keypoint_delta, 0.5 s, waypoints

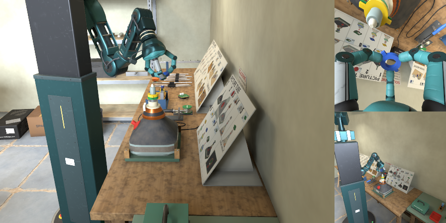R -17 292 1151, 36 93 13, 3 -14 99, 37, tips 0 -26 136, 24 14 136, -23 13 136. Base. Camera 1332, -1 36 93, 100 3 0

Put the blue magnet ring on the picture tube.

R496491460434510489393526452t500504498i494498497m507498497 B500500500
